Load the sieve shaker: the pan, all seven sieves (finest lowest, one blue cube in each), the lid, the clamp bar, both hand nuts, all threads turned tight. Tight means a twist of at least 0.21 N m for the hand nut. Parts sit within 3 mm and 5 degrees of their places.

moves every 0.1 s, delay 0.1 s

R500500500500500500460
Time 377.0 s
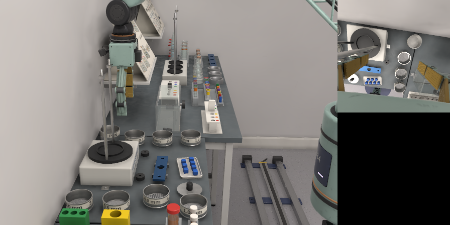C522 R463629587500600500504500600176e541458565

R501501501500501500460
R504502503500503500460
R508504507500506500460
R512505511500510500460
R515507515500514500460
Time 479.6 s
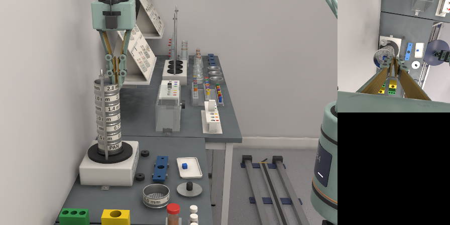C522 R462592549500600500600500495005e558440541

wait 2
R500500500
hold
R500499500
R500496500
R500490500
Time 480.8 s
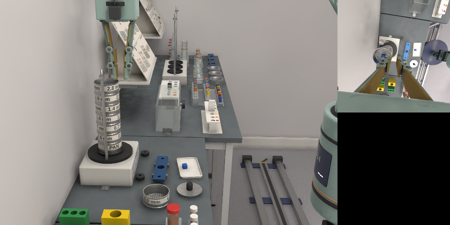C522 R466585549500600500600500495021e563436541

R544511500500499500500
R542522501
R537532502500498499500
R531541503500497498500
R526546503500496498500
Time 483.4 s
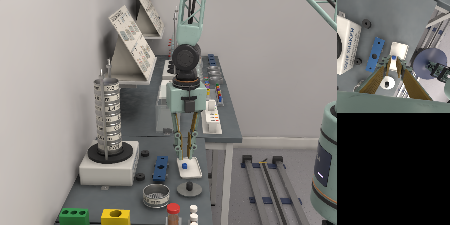C522 R516658553500600500598500518021e538457550

R500514500
R500516500
R500515500
R500512500
hold
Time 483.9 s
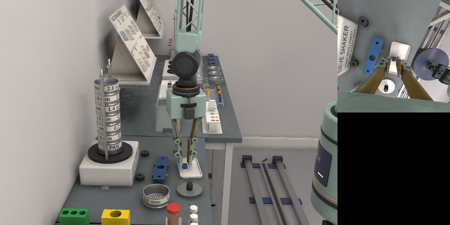C522 R516665553500600500598500518021e533463550

hold
R500500500
hold
R500500500500500500490
hold
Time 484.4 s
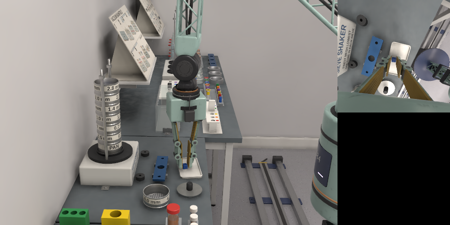C522 R516666553500600500598500518021e532465551

R500500500
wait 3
R500500500500500500494
hold
R500498500
R500493500
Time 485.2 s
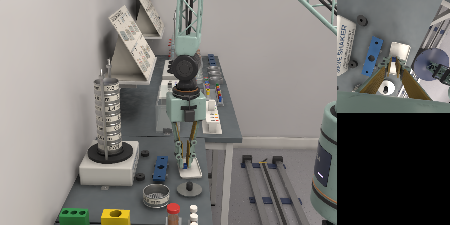C522 R516666553500600500598500518015e532464551

R500487499
R498482496
R496479490500502500500
R490483479500504499500
R485488468500505499500
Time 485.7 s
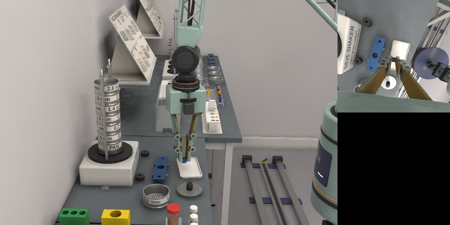C522 R515658550499600500599501516015e537458548

R480493459500506500500
R480491454500508500500
R479491452499508501500
R478492451499508501500
R478494451498508501500
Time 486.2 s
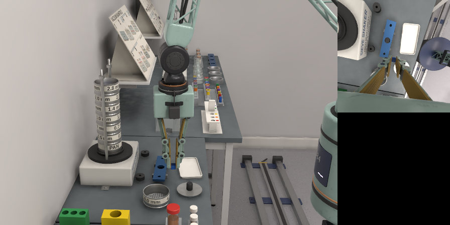C522 R505653528501600502600499503015e539456530

R478497452498507500500
R479502456498506500500
R482505461498505501500
R487505472
R493504483498502501500
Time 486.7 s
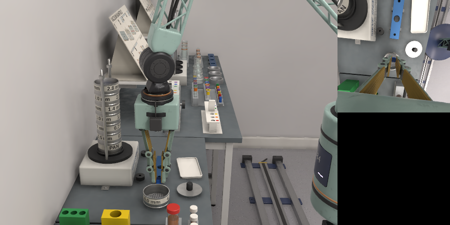C522 R494653505501600502600499492015e538459513

R497503493
hold
hold
hold
R500506500
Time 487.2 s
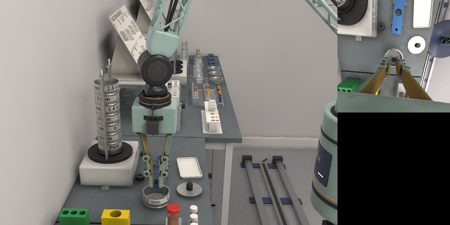C522 R493654502500600500600500491015e537460511

R500513500
R500521500
R500524500500499501500
R500520500
R500513500
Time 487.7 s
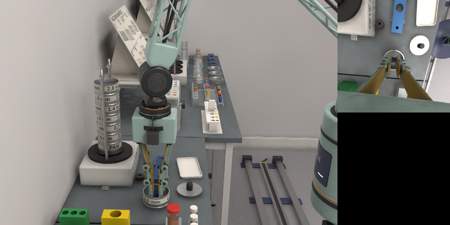C522 R493663502500600500600500492015e532466510

hold
R500502500
hold
hold
R500500500500500499510
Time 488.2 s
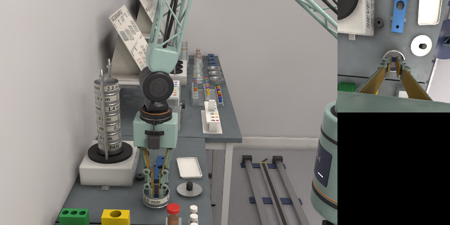C522 R493665502499600500600501492015e530468509

R500500500500500499506
hold
hold
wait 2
R500498500
R500493500
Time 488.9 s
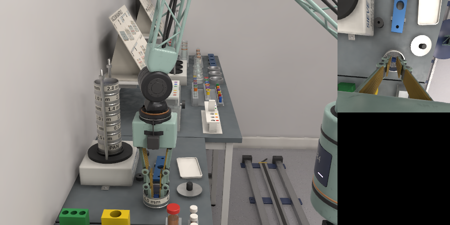C522 R493665502500600500600500492021e530468510

R501487500
R503482500
R506481500
R515487499
R523496498
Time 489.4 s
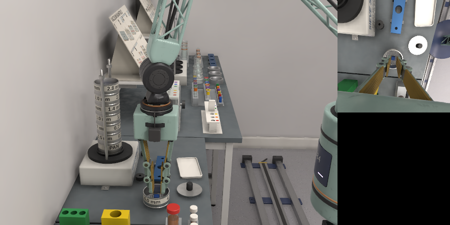C522 R494658502500600500600500492021e534463510

R521507498
R513513499
R505516499
R502514499
R500509500500500500500
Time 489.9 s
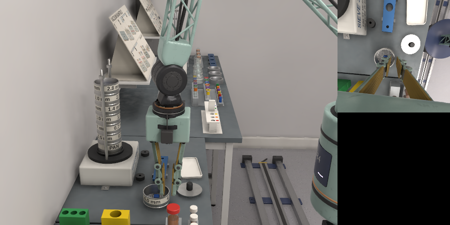C522 R502661502500600500600500492021e534463508

hold
hold
hold
R500500500500500500479
hold
hold
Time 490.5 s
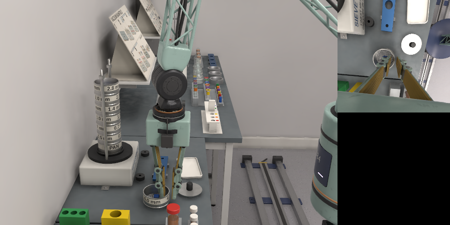C522 R502663502500600500600500492021e533465508

hold
hold
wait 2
R500499500
R500498500
R500493500
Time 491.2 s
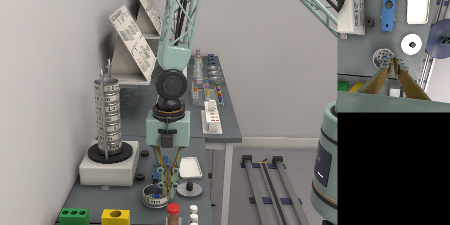C522 R502663502500600500600500492005e533465508

R500485501
R498473506
R495463512
R492456518
R490453523
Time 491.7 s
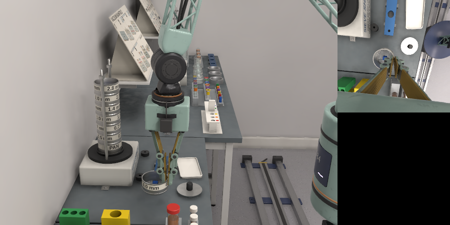C522 R501651505499600500600501492005e540457511

R490453525
R489453526
R489453525
R489452525501499499500
R489452525
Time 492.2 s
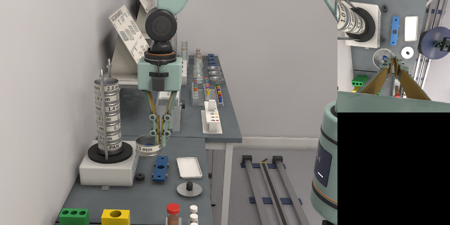C522 R496626518500600499600500492005e555442523

R490453525
R489453525
R489453525
R489453525
R489454525
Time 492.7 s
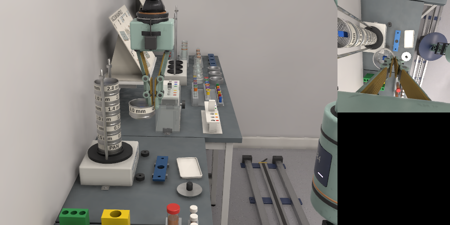C522 R490601531500600499600500493005e570431532

R490454525501499500500
R489456525
R486466525501499500500
R483479523501499500500
R485492519501499500500
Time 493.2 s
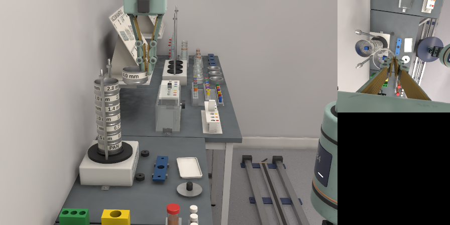C522 R484579544500600499600500494005e580426538

R488500513
R493502506501499501500
R497501502
hold
hold
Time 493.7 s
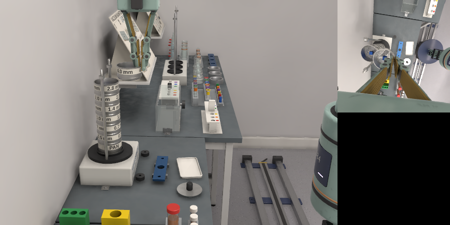C522 R480578548500600500600500496005e577427540

R494501500
R486501500
R475502501
R467503501
R464503502
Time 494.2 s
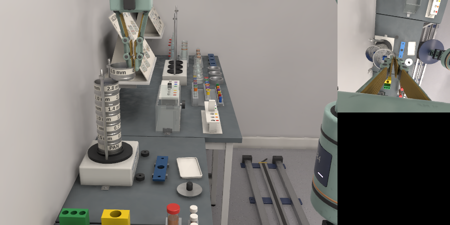C522 R473579549501600500600499495005e573430540

R468503501
R480506501
R490509500
R497511500
R500508500
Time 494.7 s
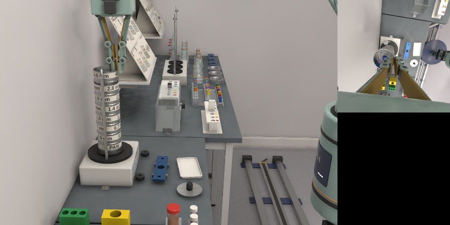C522 R462582549501600500600499495005e562437541

hold
R500501500
hold
hold
R500501500500500500523
hold
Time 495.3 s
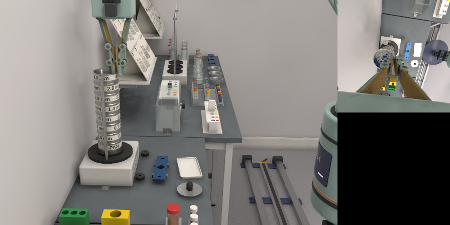C522 R462584549500600500600500495005e562437541

hold
hold
hold
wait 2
R500499500
R500496500
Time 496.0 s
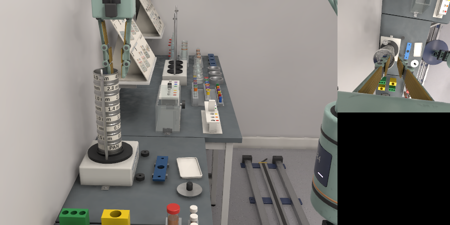C522 R462584549500600500600500495029e562437541

R500490500
R502485500
R506483500
R516486499
R528492499
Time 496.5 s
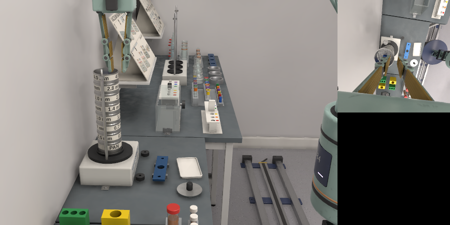C522 R463578549500600500600500495029e565435541

R537500497
R541510494
R539522489
R534533486
R529541484
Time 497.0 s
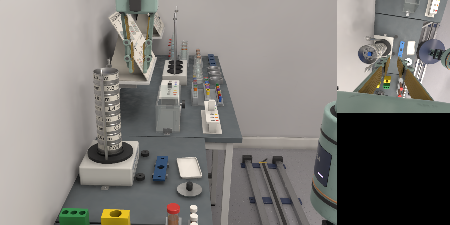C522 R481581546499600500600501495029e577427539

R524544483
R522544483
R522544482
R522545482
R522545483500499500500
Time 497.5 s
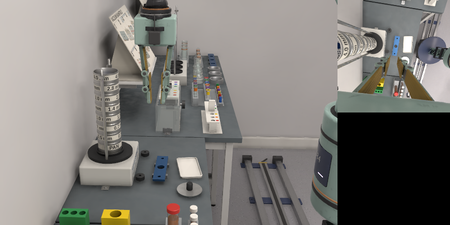C522 R494604537500600500600500495029e572430535

R521545483
R522545482
R522544482
R522544483499499499500
R522545483
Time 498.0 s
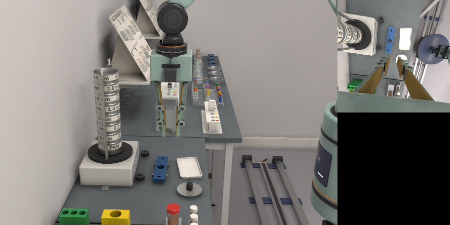C522 R505628528500600501600500496029e560438530

R521545483
R521543483
R520539485
R515532487
R510521492499499500500
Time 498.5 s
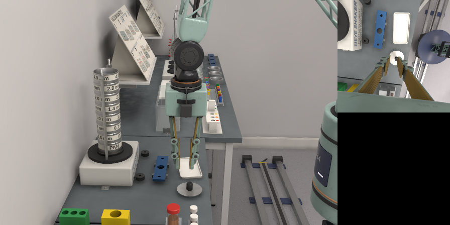C522 R516650519500600501600500497029e544451522

R506510496
R503503498
R500500499500500500500
hold
hold
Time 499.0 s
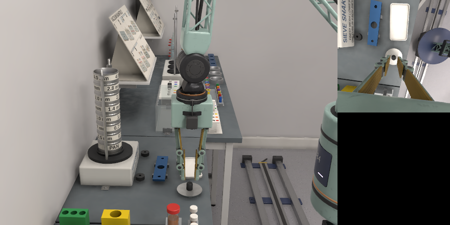C522 R519656517500600500600500498029e540456520

hold
R501505500
R501511500
R500516500
R500517500
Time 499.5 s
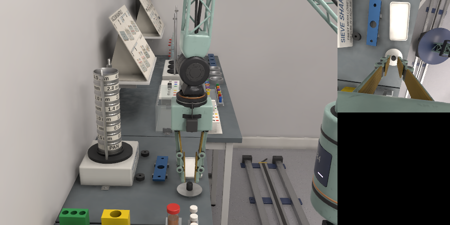C522 R519659517500600500600500498029e538457519

R500516500
R500513500
R500507500
hold
hold
